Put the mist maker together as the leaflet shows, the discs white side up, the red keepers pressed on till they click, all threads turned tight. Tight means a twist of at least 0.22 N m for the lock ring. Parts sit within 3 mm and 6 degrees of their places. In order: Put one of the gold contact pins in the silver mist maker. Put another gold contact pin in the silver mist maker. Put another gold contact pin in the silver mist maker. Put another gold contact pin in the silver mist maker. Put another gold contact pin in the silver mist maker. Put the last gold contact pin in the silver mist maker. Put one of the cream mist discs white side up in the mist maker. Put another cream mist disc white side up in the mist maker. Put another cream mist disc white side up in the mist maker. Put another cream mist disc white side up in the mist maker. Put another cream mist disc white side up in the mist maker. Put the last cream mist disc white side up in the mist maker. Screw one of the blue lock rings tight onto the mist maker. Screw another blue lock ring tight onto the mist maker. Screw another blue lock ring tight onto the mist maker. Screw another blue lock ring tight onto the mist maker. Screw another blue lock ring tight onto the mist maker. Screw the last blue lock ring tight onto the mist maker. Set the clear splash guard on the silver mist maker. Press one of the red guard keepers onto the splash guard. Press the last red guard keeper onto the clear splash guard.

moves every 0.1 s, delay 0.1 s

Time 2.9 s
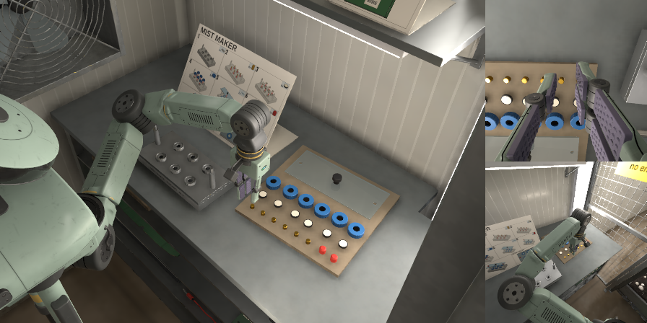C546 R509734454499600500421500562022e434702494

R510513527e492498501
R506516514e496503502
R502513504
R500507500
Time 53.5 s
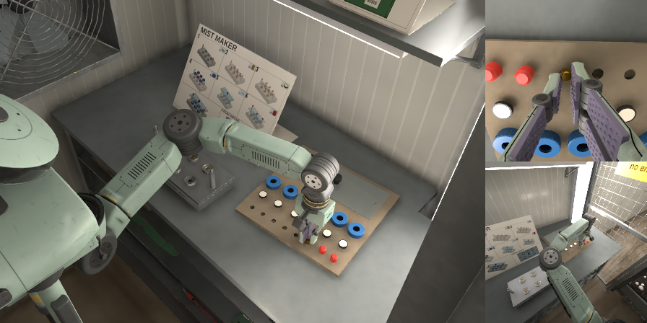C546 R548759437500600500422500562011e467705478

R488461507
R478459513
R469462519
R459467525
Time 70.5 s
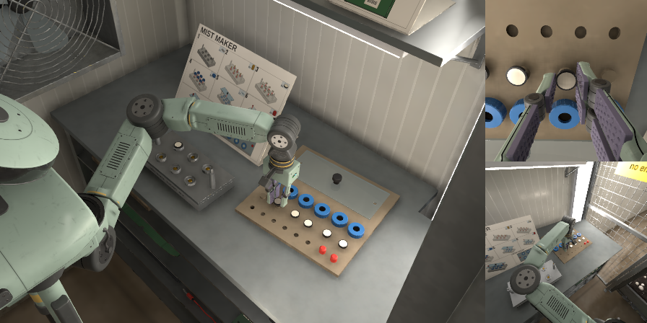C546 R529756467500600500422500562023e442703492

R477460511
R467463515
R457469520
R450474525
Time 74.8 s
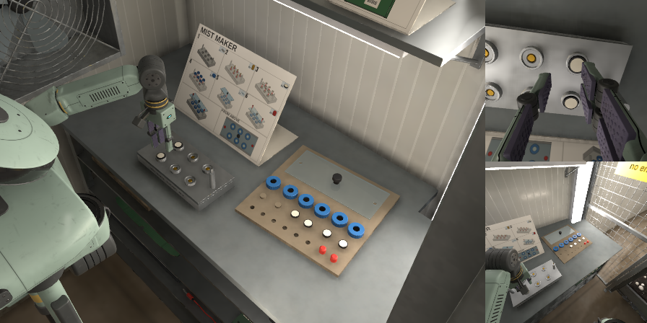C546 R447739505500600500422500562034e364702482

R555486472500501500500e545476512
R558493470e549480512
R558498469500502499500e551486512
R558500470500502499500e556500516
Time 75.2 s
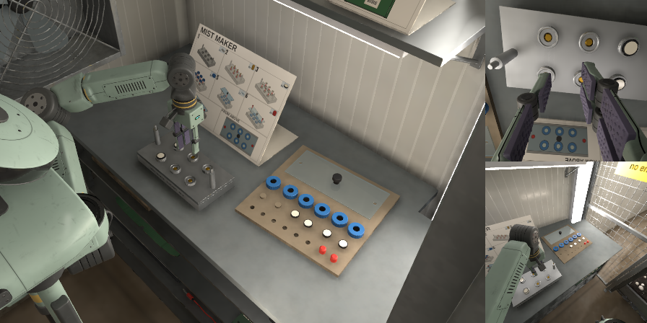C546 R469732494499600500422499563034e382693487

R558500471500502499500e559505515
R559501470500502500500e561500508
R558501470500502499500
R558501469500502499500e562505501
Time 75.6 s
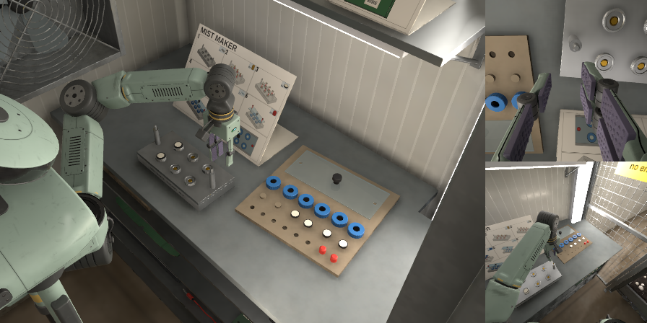C546 R493732482499600500424499565034e406691492

R557503471500502499500e563510498
R558507471500502499500
R557511471500502499500
R552517473
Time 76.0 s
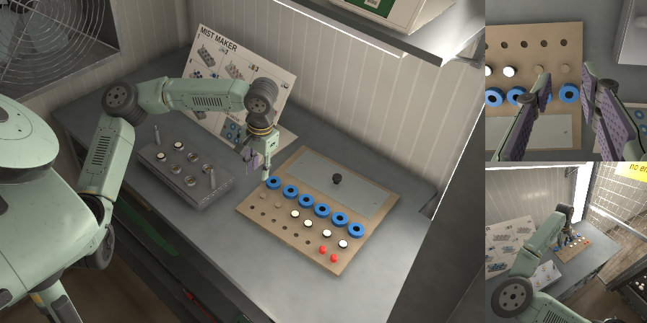C546 R517733470499600500426500567034e432693490

R549526475500501499500
R537533482
R525538488
R513535495
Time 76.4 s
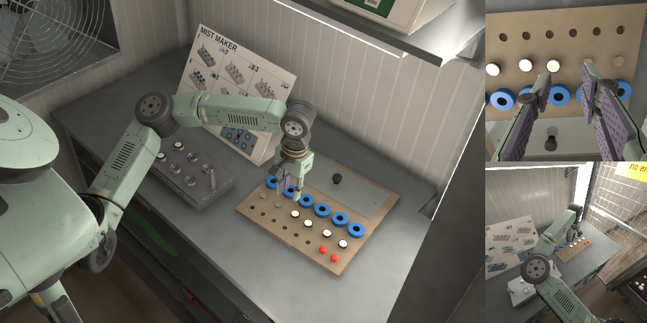C546 R536742459499600500427499568034e452698485

R505526499
R501515500
R500507501
hold
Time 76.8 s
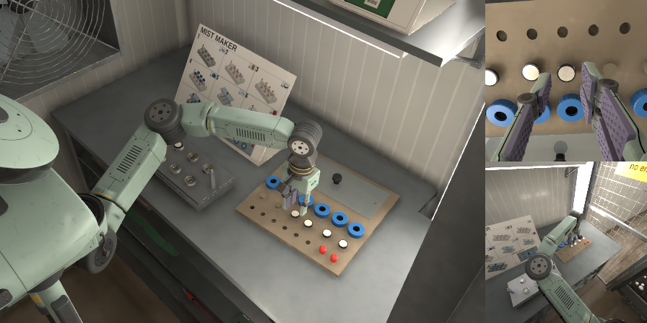C546 R540754458500600500427500568034e455703485

hold
R500504500
R500509500
R499510500
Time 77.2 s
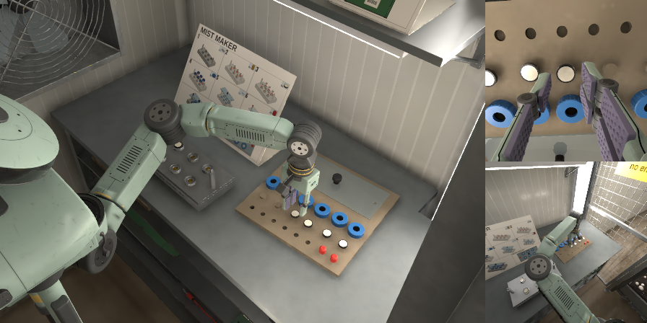C546 R540754458500600500427500568034e455703486

R499509500
R500507500
R500505500
R500503500
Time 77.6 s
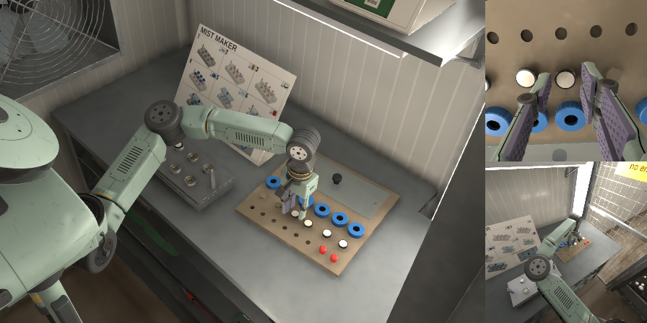C546 R540758458500600500427500568034e454705486

hold
hold
R500500500500500500484
hold
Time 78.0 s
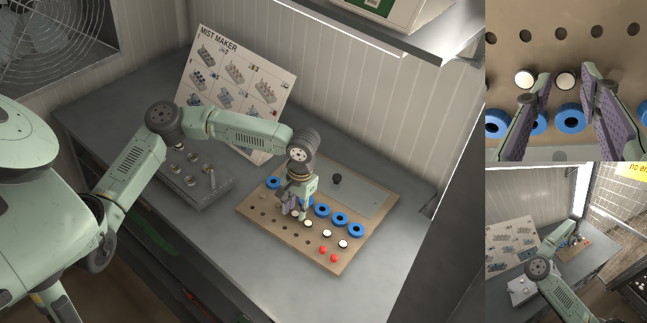C546 R540759458500600500427500568034e454705487

hold
hold
hold
hold
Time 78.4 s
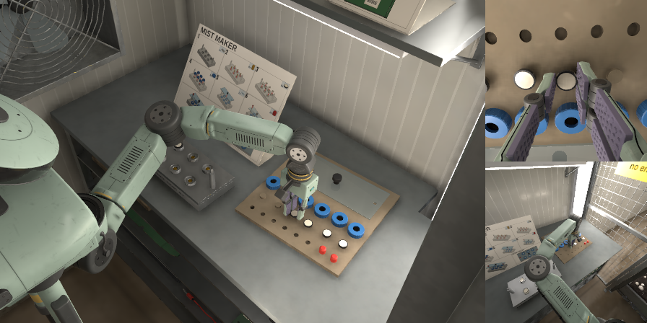C546 R540759458500600500427500568023e454705487

R500500500500500500493
R500500500500500500504
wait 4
R500491500
R499482501
R493471504
R486466509
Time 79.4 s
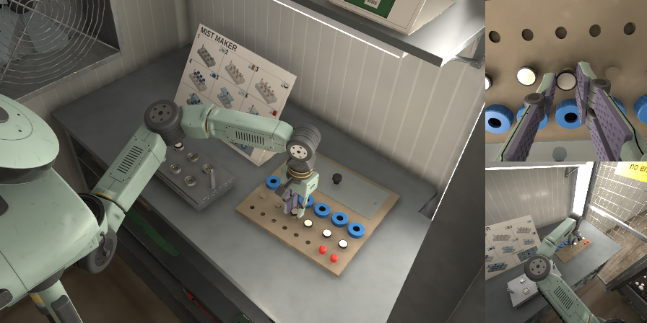C546 R540755458500600500427500568023e454704486

R477465516
R469470522
R461476527
R456481530e455490512
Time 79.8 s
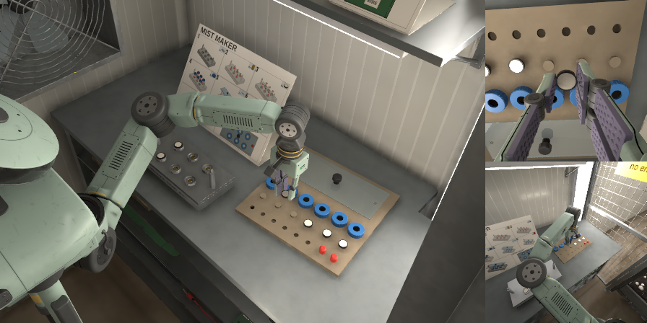C546 R531742464501600500427500568023e445698488

R454487531
R453491532
R452495533
R452497533
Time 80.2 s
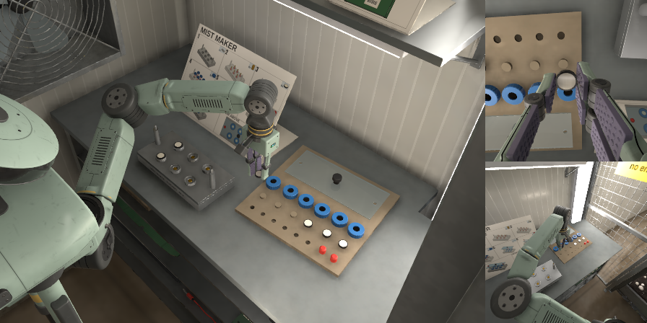C546 R513736476501600500427501568023e426696493

R453499532
R453500533
R453501533
R453503533e455508497
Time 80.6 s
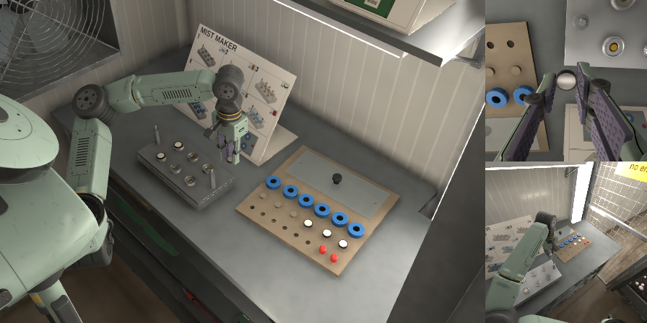C546 R493735489501600500427501568023e406699495

R454507531
R455512531
R463520525e463505491
R472527519e470501490
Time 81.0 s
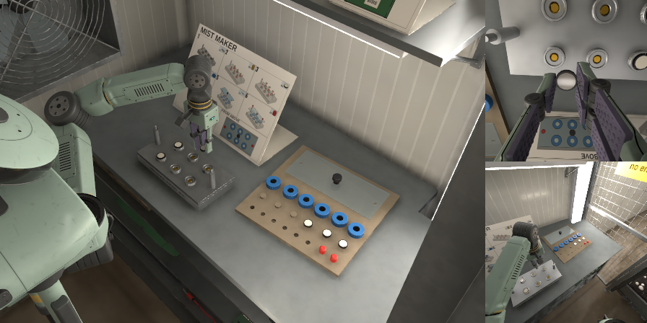C546 R474738502501600500427501568023e388704494

R483527511e481503494
R493522505e491509500
R499512502
R500505500
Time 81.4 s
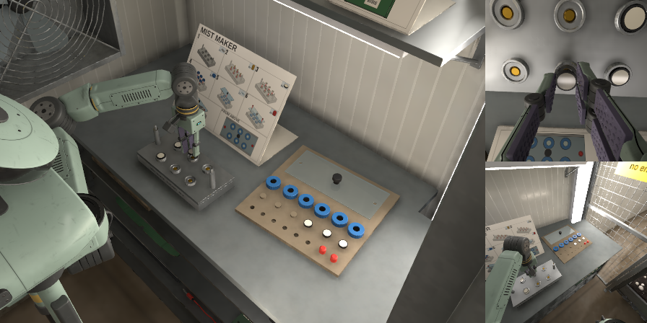C546 R466748508500600500427500568023e379705491

hold
hold
hold
R500501500
R500503500
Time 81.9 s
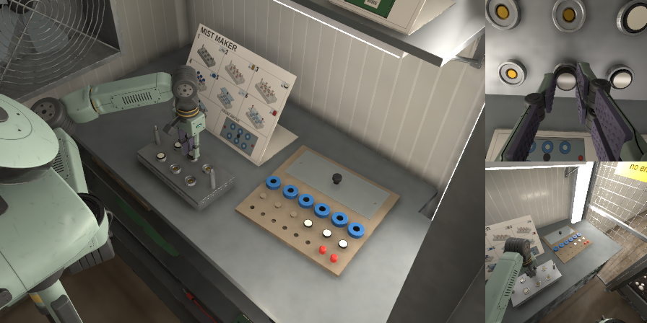C546 R466749508500600500427500568023e379706491

R500505500
R501505500
R500504500
hold
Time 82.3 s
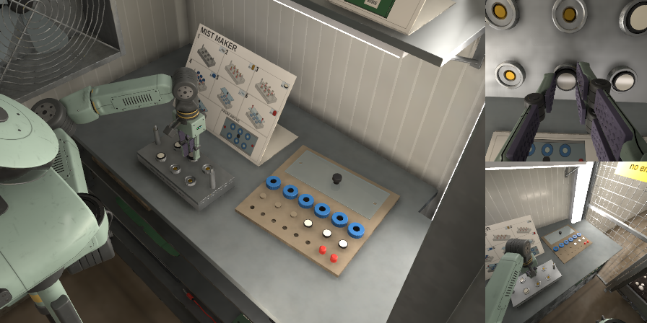C546 R466751508500600500427500568023e379707492

hold
hold
R500500500500500500511
hold
hold
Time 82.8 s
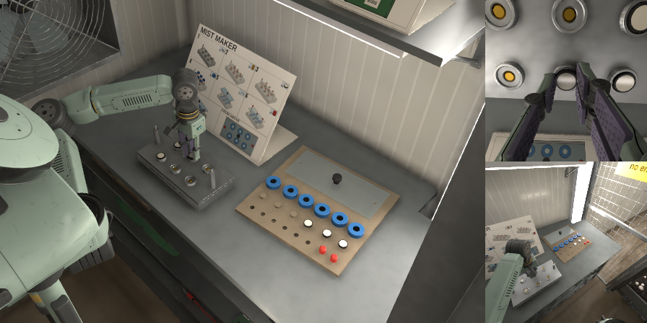C546 R466751508500600500427500568023e378707492

hold
hold
hold
R501497500
R501489500
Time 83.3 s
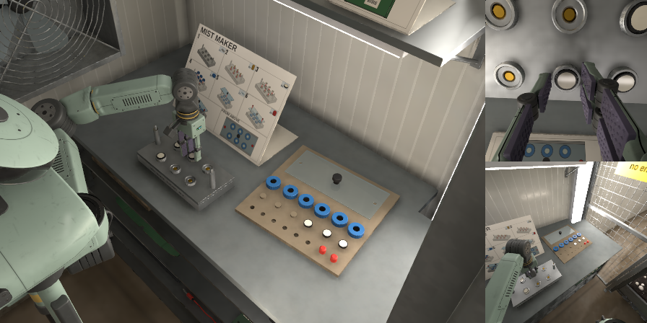C546 R466751508500600500427500568034e378707492

R504478497
R511468492
R522464484
R535467476
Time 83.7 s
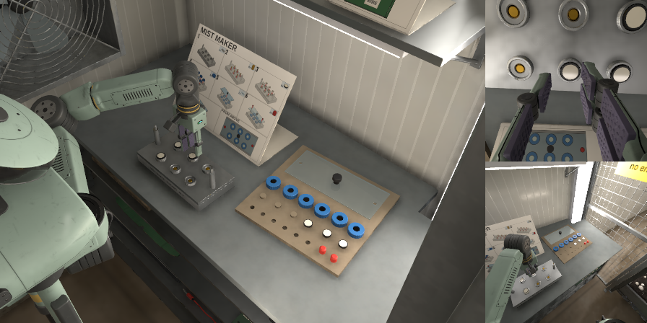C546 R468743506500600500427500568034e381703491

R544475468
R551483464500499500500e547478500
R554489461500498500500
R555494460500498500500
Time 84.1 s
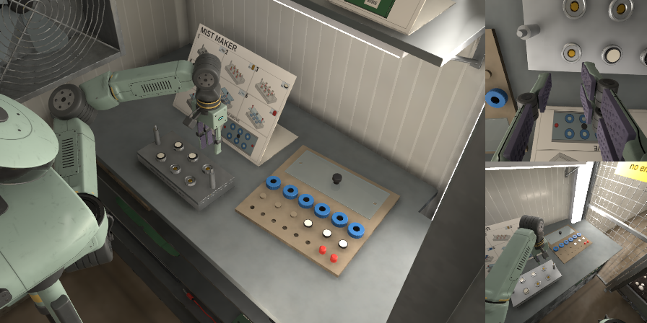C546 R485732495500600500426500568034e397694492

R556498460500498499500e558496499
R555500461500498499500e559505499
R556501460500498499500e561504494
R555502461500498499500
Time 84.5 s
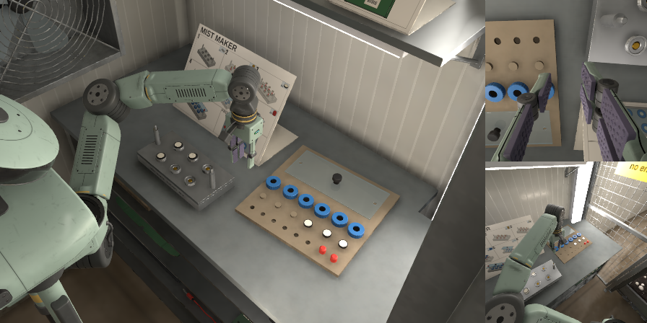C546 R507731479500600500424500565034e421692491

R555505461500498499500
R554510462500498499500
R553516463500498499500
R547524467
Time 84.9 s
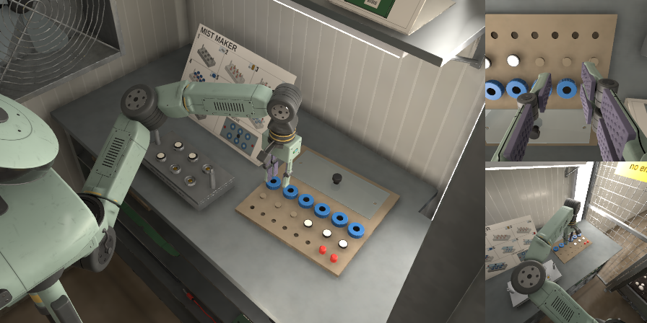C546 R530733462499600500423500563034e445692485

R538531473500499499500
R528538481
R517538490
R508532496
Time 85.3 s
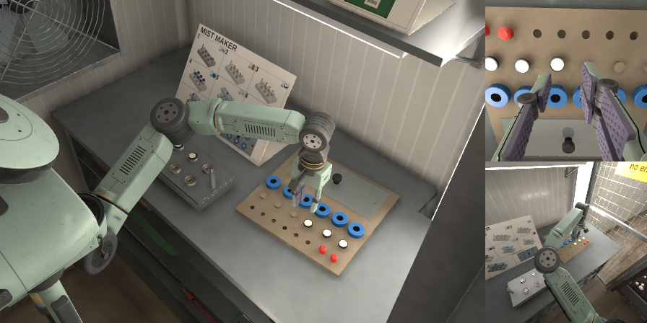C546 R546744451499600500422500562034e462697478

R502522499
hold
R499503501
hold
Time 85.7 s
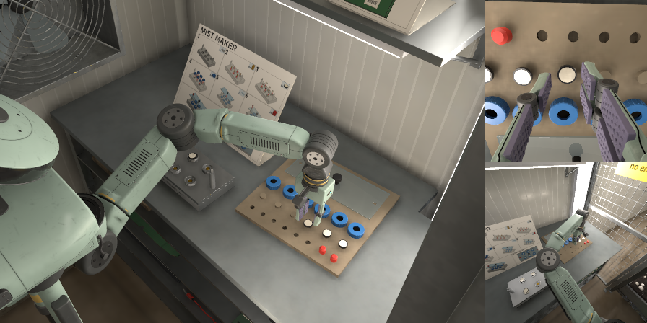C546 R548754449500600500422500562034e463702479

hold
R500504500
R500508500
R500511501
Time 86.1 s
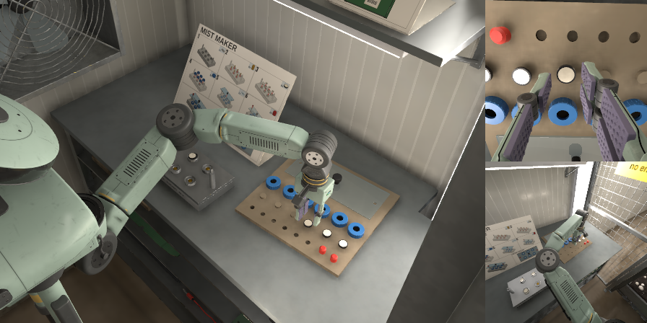C546 R548754450500600500422500562034e463702480

R500510500
R500507500
R500504500
R500502500
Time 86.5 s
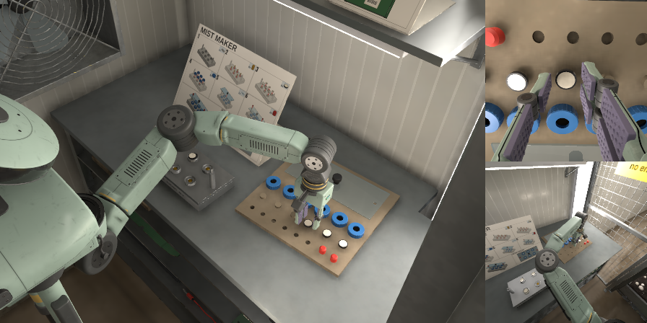C546 R548758450500600500422500562034e463704480

R500501500
R500500500500500500484
R500500500
hold
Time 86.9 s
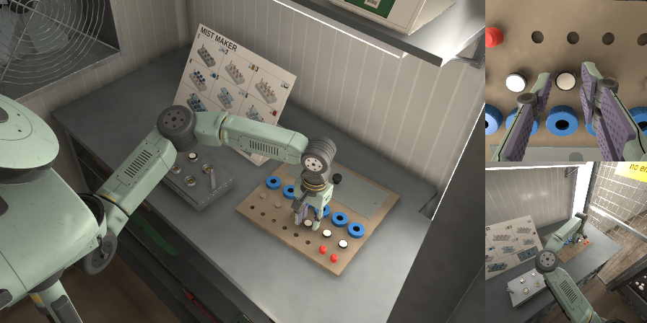C546 R548759450500600500422500562034e463704480

hold
hold
hold
R500500500500500500493
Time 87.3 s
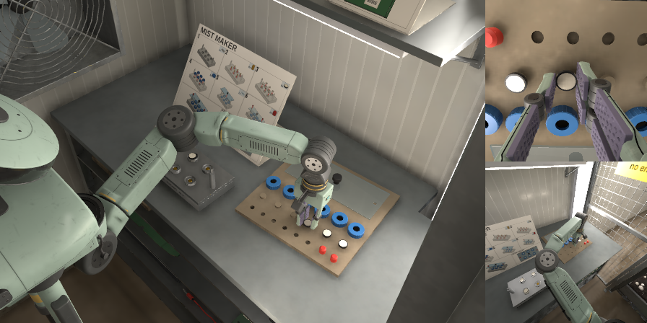C546 R548759450500600500422500562023e463704480

R500500500500500500504
hold
hold
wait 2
R500491500
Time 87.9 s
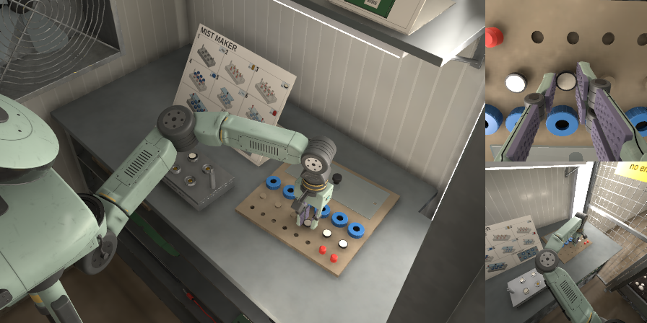C546 R548759450500600500422500562023e463704480

R498480501
R492467504
R483460508e484477501
R472460514
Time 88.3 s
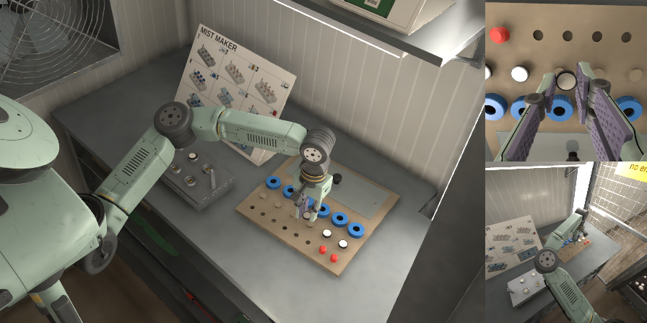C546 R546749451501600500422501562023e462701480

R460463520
R450471526
R443477529
R440484530
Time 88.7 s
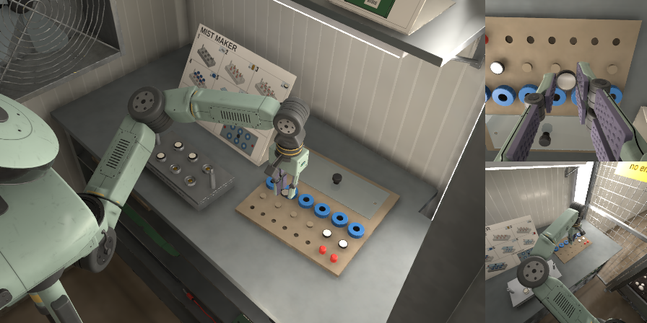C546 R529736459501600500422501562023e447692485

R437488531
R436493532
R436497532
R436499532e435508505
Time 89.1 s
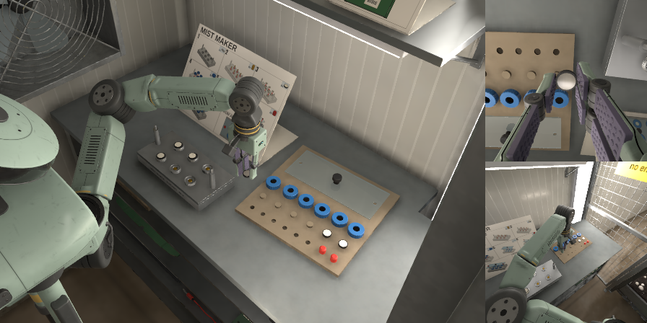C546 R504731471501600500422501562023e421692492

R436500532
R436502532
R436506532
R438513531e440517489
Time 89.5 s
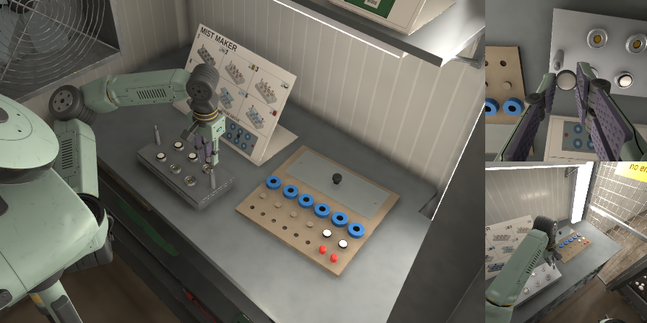C546 R478731484501600500422501562023e395697493

R444520528e442508481
R455529522e453511483
R469535516e466511486
R483534509e479503489
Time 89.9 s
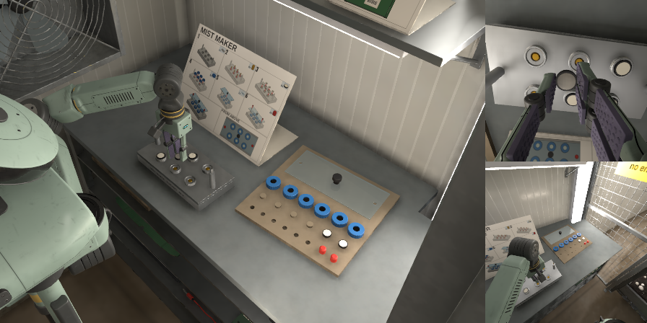C546 R456740494501600500422501562023e371703487

R493524504e490498493
R499512500
R500505500
hold
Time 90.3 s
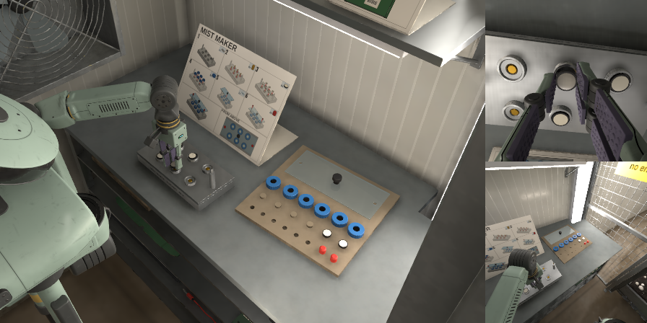C546 R454749496500600500422500562023e366704484

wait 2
R500501500
R501503500
R501505500
R500506500
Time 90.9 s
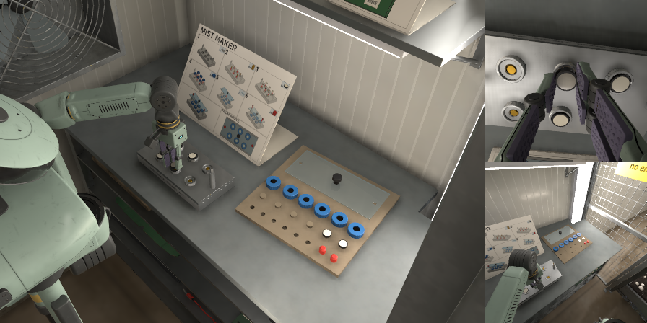C546 R454750496500600500422500562023e365704484

hold
hold
R500500500
hold
R500500500500500500511
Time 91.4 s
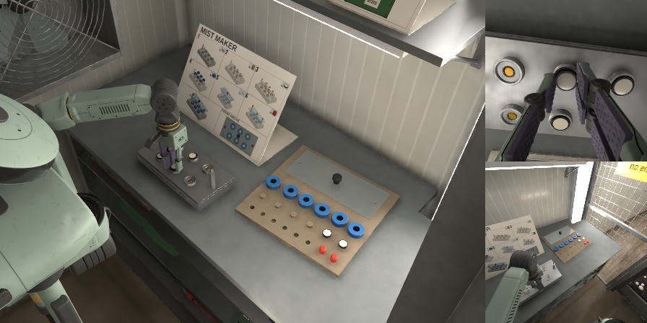C546 R454751496500600500422500562023e365705484

hold
hold
hold
hold
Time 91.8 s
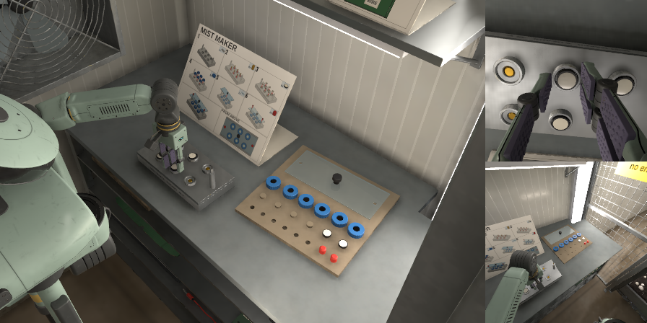C546 R454751496500600500422500562034e365705484

R501493500
R501483499
R507471496
R516462492
